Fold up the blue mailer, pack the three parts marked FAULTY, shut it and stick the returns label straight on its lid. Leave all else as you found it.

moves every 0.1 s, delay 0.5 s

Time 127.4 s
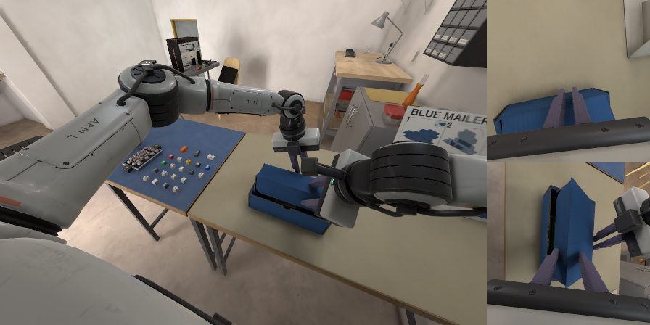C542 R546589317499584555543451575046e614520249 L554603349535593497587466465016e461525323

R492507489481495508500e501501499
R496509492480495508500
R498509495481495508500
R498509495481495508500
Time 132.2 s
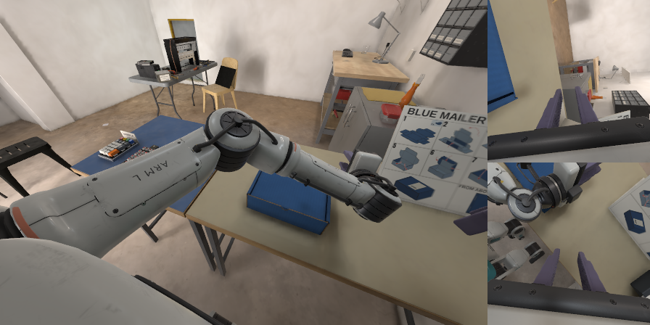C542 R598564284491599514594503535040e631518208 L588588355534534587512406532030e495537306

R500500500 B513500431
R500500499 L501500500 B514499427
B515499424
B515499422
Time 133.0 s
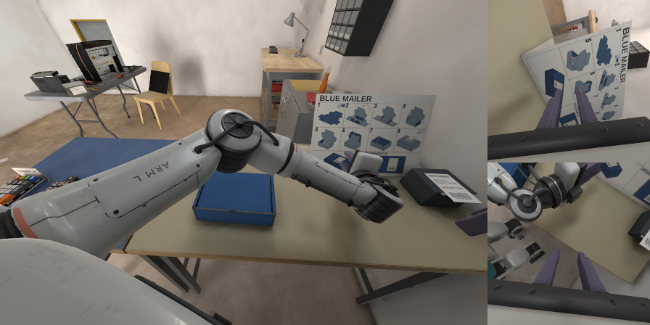C542 R598564283491599514594503535040e630518210 L588588354534534587512406532030e493538305

B513499434
B511499441
R500500500 B510499448
L499499500 B508500456
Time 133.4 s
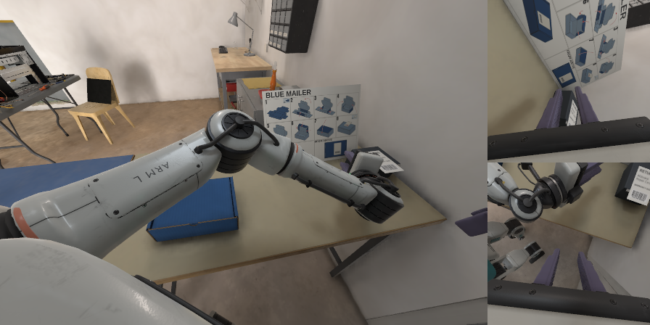C542 R598564283491599514594503535040e630518210 L588589354534534588513406532030e493538305

B506500465
R499500500 B505500476
R499500500 L499500500 B503500486
R499500502 L498501501
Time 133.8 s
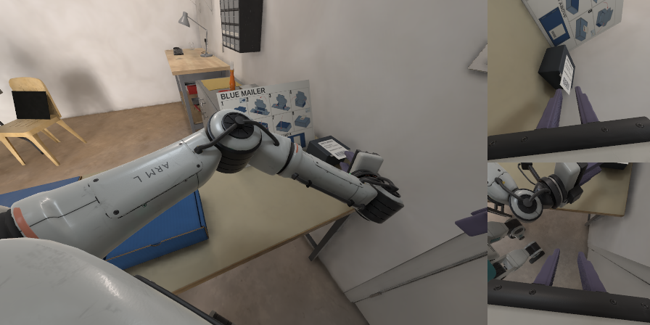C542 R598564283491599514594503535040e630518207 L588589354534534588513406532030e496538306

hold
hold
L501500500
hold
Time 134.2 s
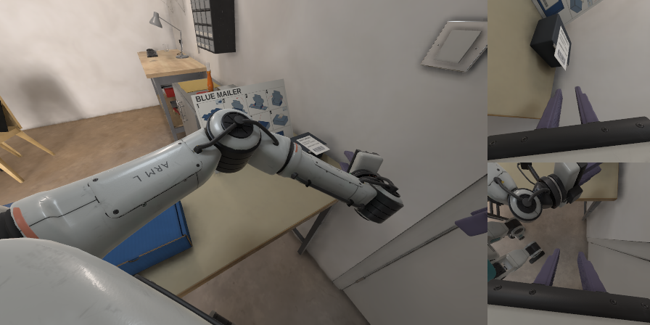C542 R598564284491599514594503535040e630518207 L588588354534534588513406532030e495537306

hold
L495507510502500499500
L490513520504500499500
L488516524504500498500
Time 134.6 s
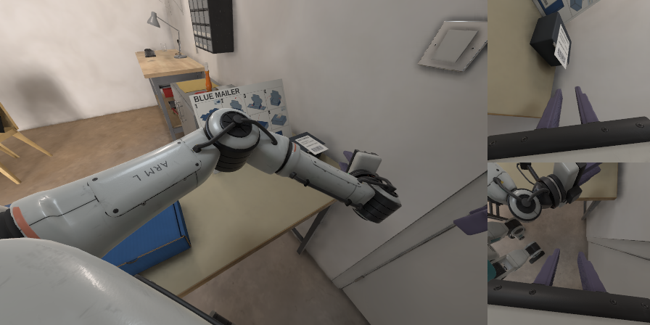C542 R598564284491599514594503535040e630518207 L588589354534534587512406532030e496537306

L489515523504500498500
L489514522504500499500
L490512521504500499500e490517505
L490508520503500498500e489515506
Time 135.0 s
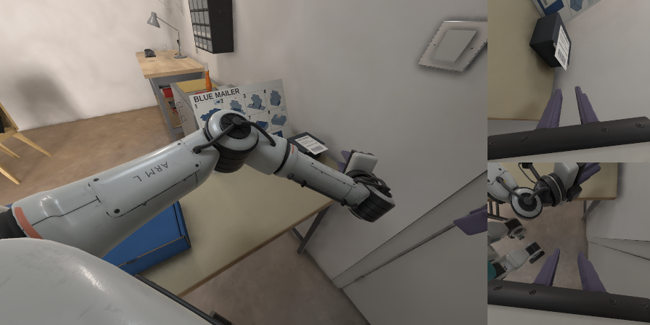C542 R598564284491599514594503535040e630518207 L587589356534533588512406531030e495538307

L491504517503500499500
L490501517503500499500
L492501514
L495501509
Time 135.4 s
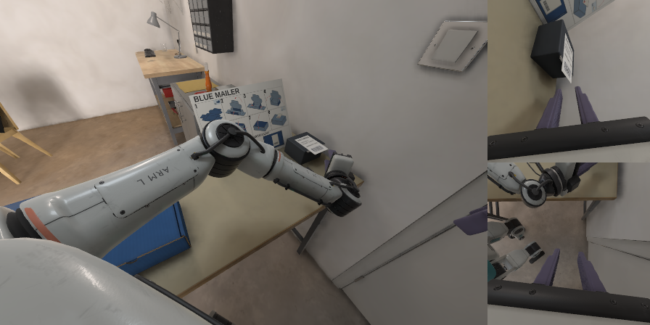C542 R598564284491599514594503535040e630518207 L582597367535526590510403524030e492544309

hold
L500500500
hold
L500500500500500500470
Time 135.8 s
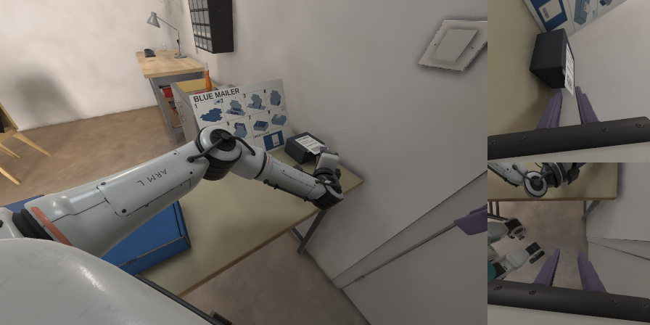C542 R598564284491599514594503535040e630518207 L577598375535521591508402520030e488548311

hold
hold
hold
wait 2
L500502500499500500500
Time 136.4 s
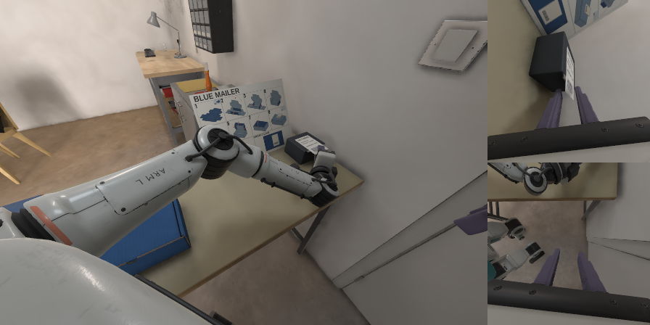C542 R598564284491599514594503535040e630518207 L577599377536521591508402520030e487548312

L500499500496500496500
L500495500493500492500
L499489501490499490500
L498484502488499491500
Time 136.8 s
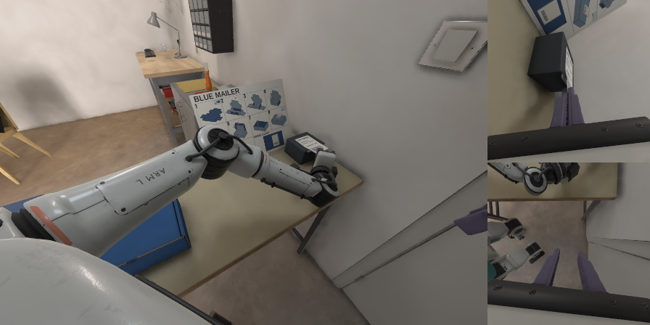C542 R598564284491599514594503535040e630518207 L577598377536520591507402519001e487548312

L497477503494500494500
L496474502500501497500e490482507
L492476494503504499500
L487479485503508500500
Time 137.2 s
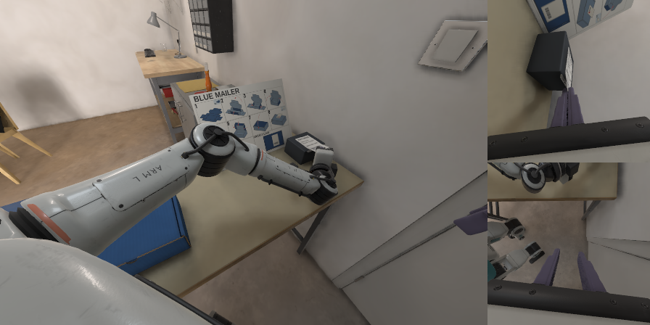C542 R598564284491599514594503535040e630518207 L577596377537521590499403523000e485548314

L481485475503512499500
R497500503500501500500 L476489467504516499500e455484514
R485500517499507500500 L474491462504518499500
R472499532497514499500 L474491460504519499500
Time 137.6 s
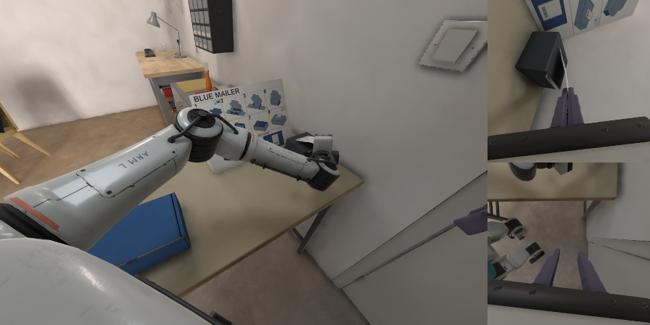C542 R598564284491599514594503535040e630518207 L575586377540525588490406531000e479542317

R466499539497517499500 L473493460504519499500
R465500539498517499500 L473493459504519500500e451493500
R466500538498517499500e474483547 L473493458504519500500e450492498
R465499538498518500500e470483546 L473493458504519499500e448497493
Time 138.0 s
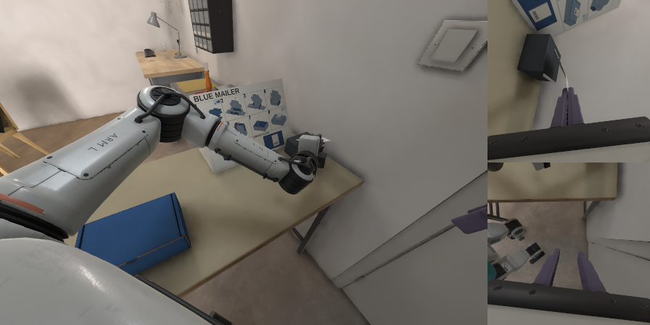C542 R597564285491599514594504533040e630518208 L566580365558520579495404528000e463534323

R465499539498518500500 L472495458503519499500
R466500539498517499500 L472496457503520499500e442513483
R466500539498517499500 L471495457504520499500e441514478
R465499539498517500500 L472495460504518499500e444516474
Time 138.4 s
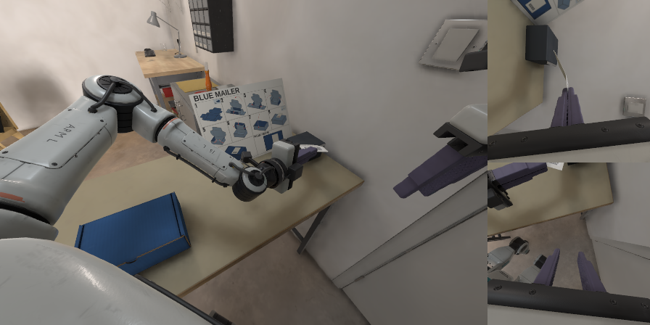C542 R582563302496599511600503509040e623511228 L554575347578516561502403523000e441530325

R465499539498517500500 L483497475503512500500
R468501535498516499500 L495501491
R481500522500510499500 L501500499500501500500
hold
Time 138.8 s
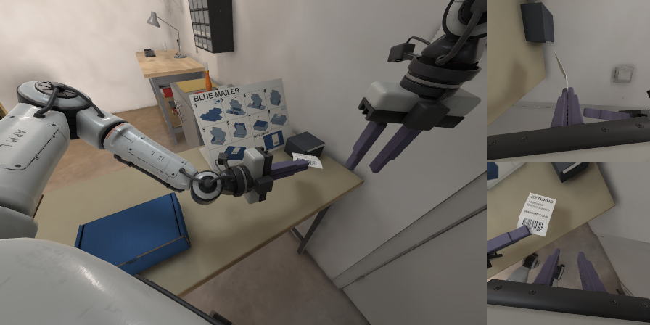C542 R567563319499600507598502481040e608505248 L542573328592512537506402517000e417531321

hold
L500500500
R500500501
hold
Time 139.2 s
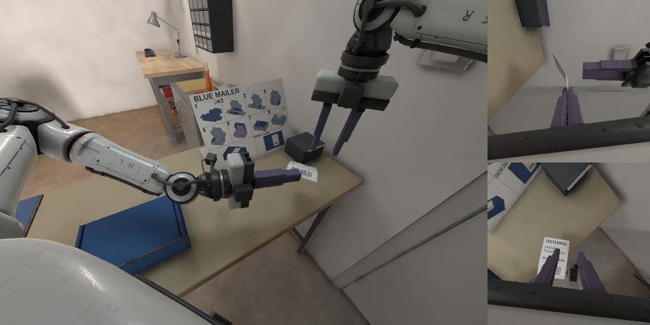C542 R554563333501600502592500460040e586505265 L536572320596511525508401513000e402535313

B499500503
B498500510
B496500519
L499500500 B494500530
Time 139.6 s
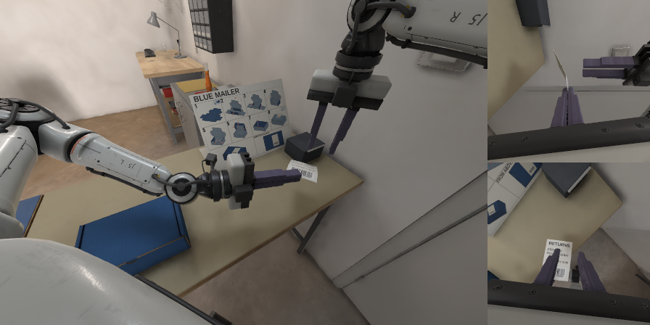C542 R552563335502600503590500457040e584506266 L536572320596511525508401513000e402535313

R499500500 L499500500 B493500540
L499500500 B491499549
R499500501 B489499556
B488499563
